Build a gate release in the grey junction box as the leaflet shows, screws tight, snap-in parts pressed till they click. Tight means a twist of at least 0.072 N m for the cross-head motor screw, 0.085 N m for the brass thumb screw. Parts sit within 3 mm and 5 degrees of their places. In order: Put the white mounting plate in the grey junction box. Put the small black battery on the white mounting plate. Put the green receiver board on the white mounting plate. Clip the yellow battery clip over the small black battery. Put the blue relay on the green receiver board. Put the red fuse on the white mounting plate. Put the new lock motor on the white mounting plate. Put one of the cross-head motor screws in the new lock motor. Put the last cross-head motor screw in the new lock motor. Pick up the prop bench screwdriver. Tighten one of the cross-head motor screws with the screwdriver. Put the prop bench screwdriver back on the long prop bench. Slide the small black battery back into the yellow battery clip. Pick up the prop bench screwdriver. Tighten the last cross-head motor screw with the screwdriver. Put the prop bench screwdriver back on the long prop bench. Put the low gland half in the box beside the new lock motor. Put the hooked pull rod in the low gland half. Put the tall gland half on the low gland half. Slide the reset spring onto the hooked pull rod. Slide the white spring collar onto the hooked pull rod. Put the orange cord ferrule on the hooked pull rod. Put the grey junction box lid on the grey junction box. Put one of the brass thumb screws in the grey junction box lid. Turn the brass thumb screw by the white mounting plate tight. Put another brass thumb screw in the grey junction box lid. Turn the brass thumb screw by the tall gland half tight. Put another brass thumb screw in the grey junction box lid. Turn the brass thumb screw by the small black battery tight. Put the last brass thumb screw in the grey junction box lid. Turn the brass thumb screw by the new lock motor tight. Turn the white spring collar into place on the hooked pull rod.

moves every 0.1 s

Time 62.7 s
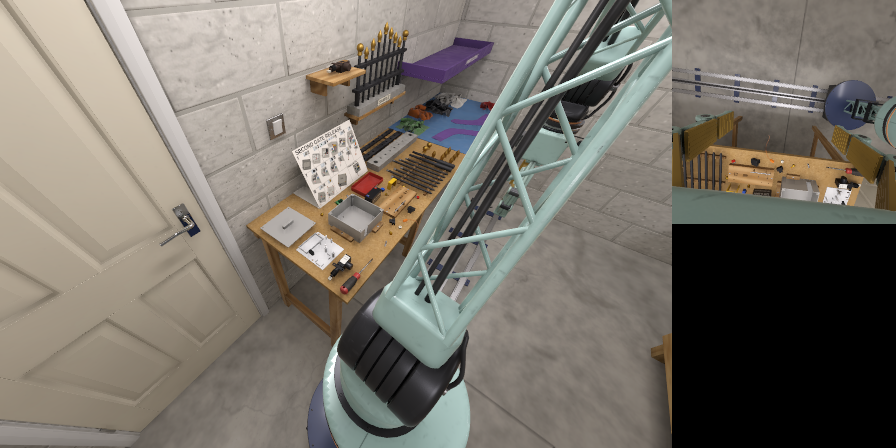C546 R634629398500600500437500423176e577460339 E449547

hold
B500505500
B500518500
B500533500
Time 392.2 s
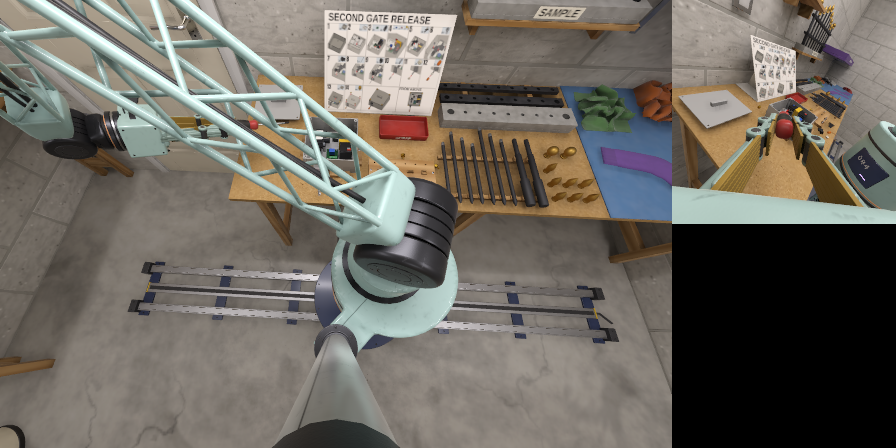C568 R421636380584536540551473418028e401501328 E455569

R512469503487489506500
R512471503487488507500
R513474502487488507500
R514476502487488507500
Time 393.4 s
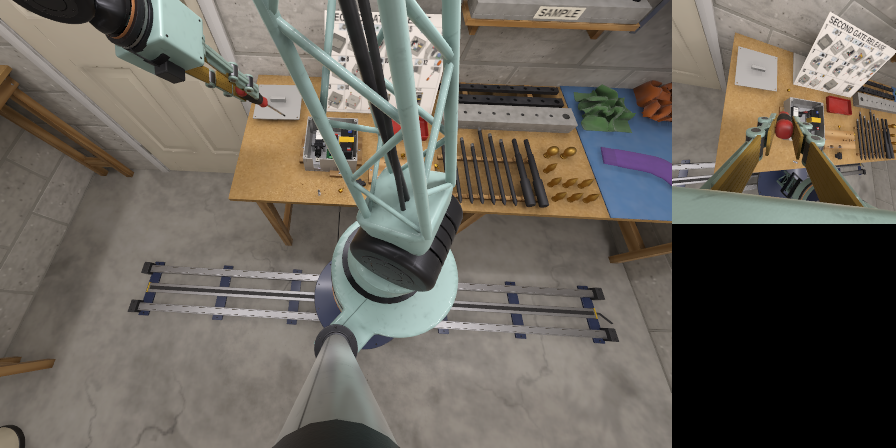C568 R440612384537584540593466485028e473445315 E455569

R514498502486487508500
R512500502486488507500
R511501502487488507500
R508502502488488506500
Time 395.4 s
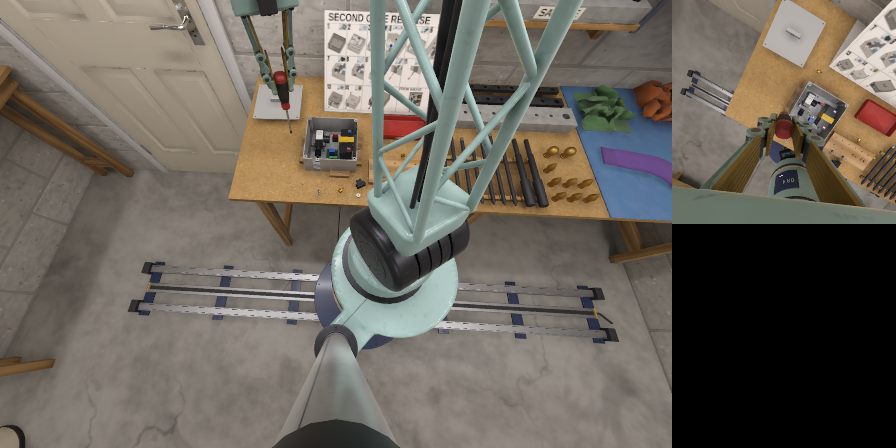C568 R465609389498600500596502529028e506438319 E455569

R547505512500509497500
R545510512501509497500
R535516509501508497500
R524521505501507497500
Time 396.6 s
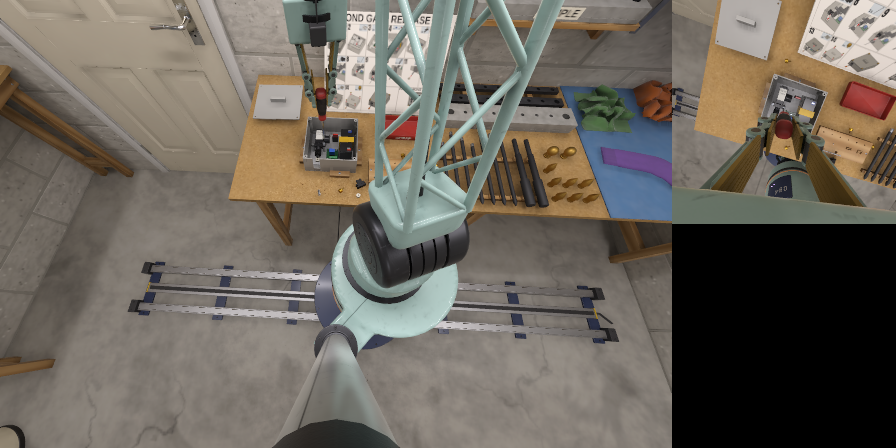C568 R487625394500600501599500513028e508442333 E455569

R500502500
R500505499
R500506499
R500505500
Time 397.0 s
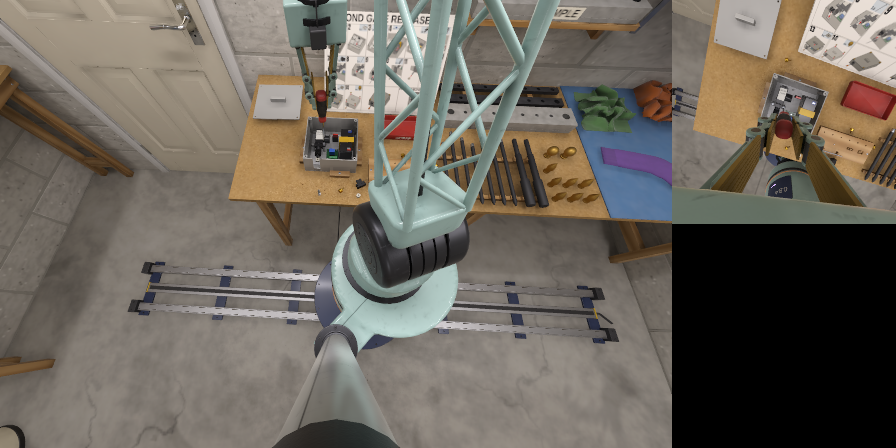C568 R487627394500600500599500513028e507442335 E455569

R500504501
R500504500
hold
R500501500
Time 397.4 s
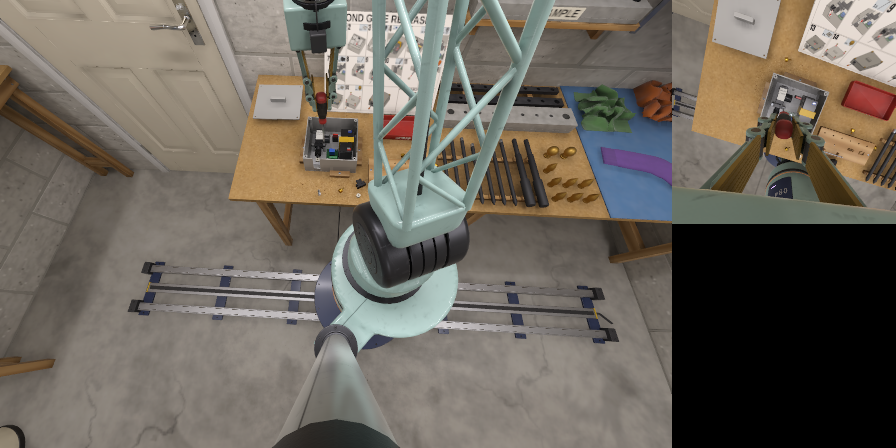C568 R487629394500600500599500513028e507443336 E455569

hold
hold
hold
R500502500500503500500
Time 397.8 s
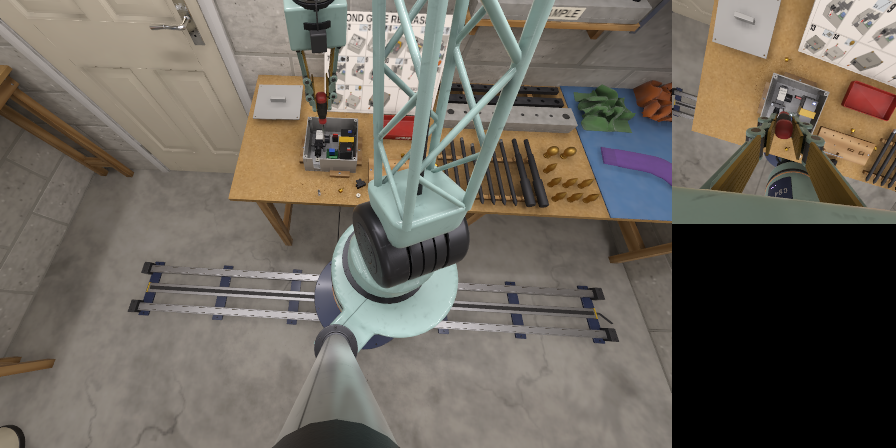C568 R487629394500600500599500513028e507443336 E455569

R500502500500517500500
R500502500500533500500
R500502500500540500500
R500502500500540500500
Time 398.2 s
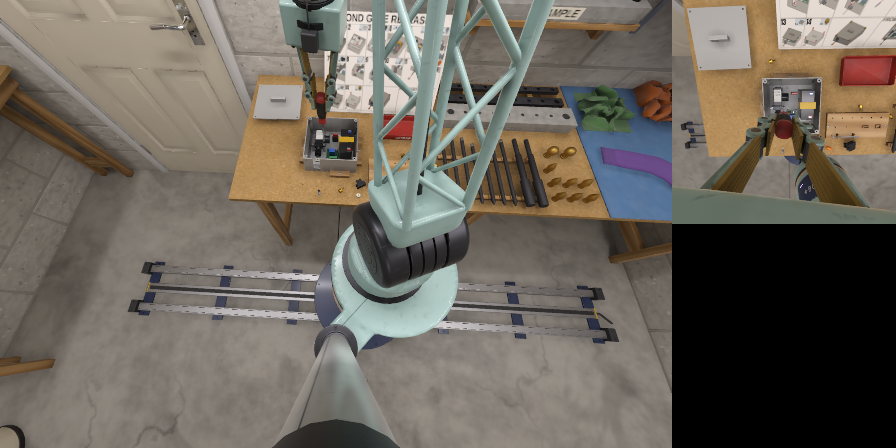C568 R487629394500600500598500479028e507443336 E455569

R500502500500540500500
R500502500500541500500
R500502500500541500500
R500502500501541500500
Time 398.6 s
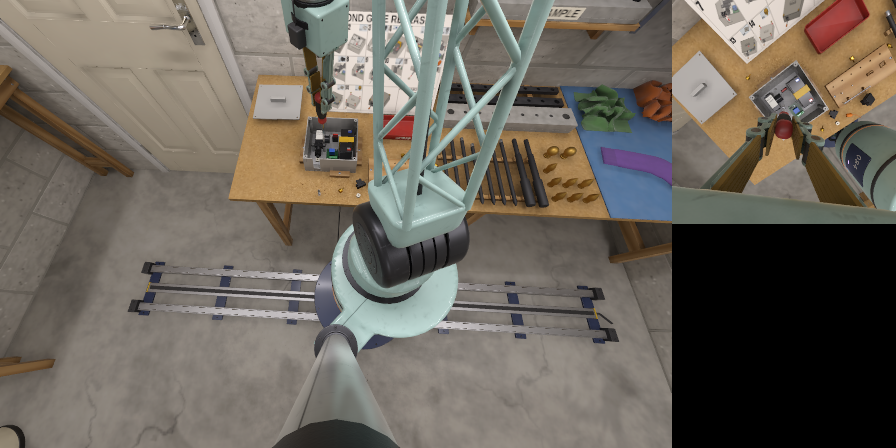C568 R487629394500600500562500421028e507443336 E455569

R500502500501540500500
R500502500500540500500
R500501501500540500500
R500501500501541500500
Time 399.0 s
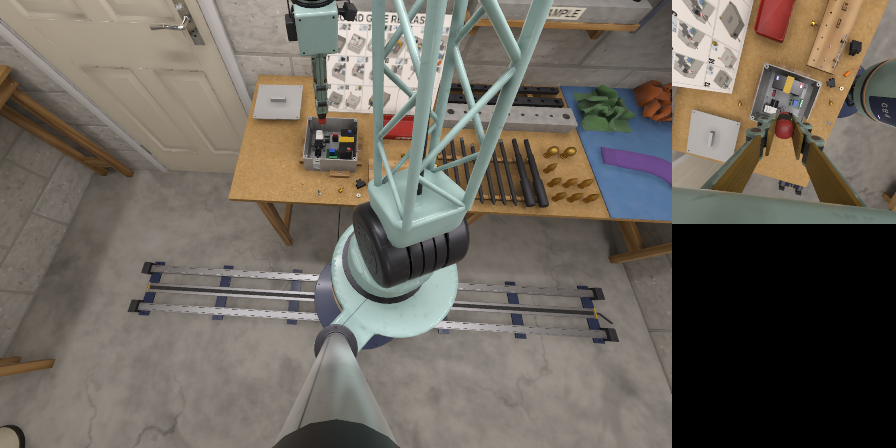C568 R487629394501600500512500401028e507443337 E455569

R500501500501541500500
R500501500501540500500
R500501501500540501500
R500501501501540500500
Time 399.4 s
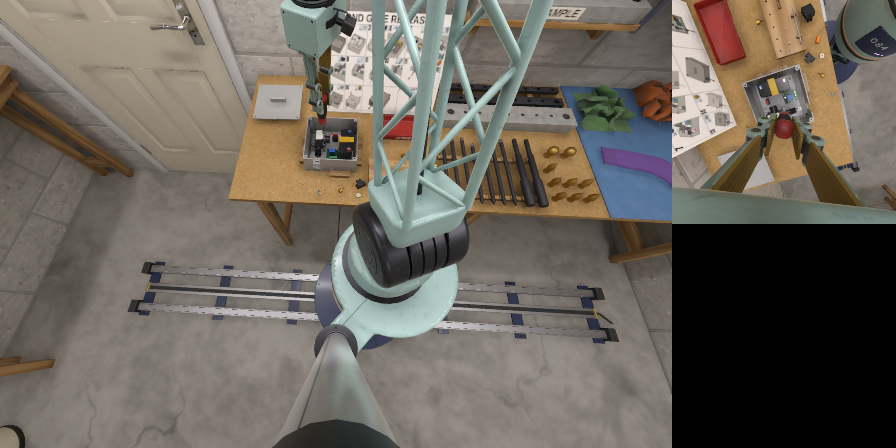C568 R487629394500600500445500416028e507443337 E455569

R500501501501540500500
R500501500501540500500
R500501501501540500500
R500501501501541500500
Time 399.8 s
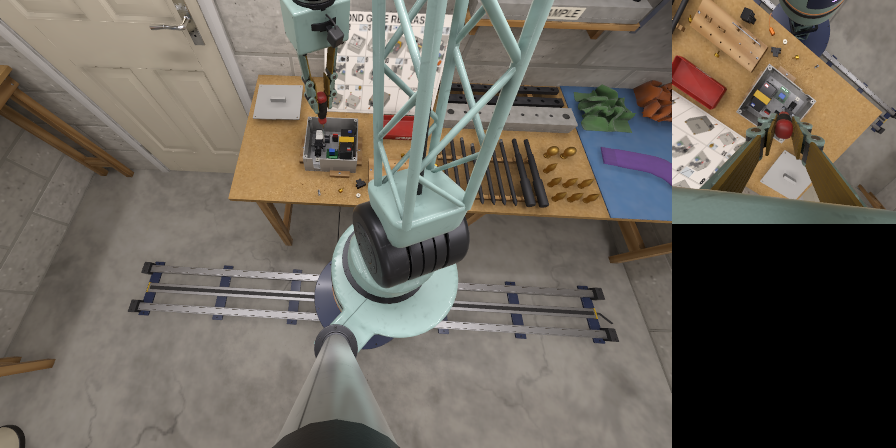C568 R487629394500600500407500463028e507443337 E455569

R500501501500540499500
R501501500500540500500
R501501500501541500500
R501501499501540499500
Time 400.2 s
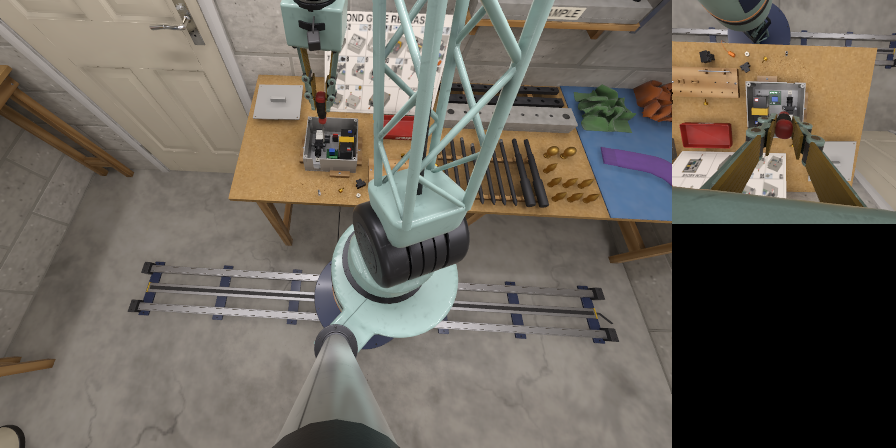C568 R487629394499600500403499525028e507443337 E455569

R500501500500540499500
R500501500499540499500
R501501500500540500500
R500501499500540500500
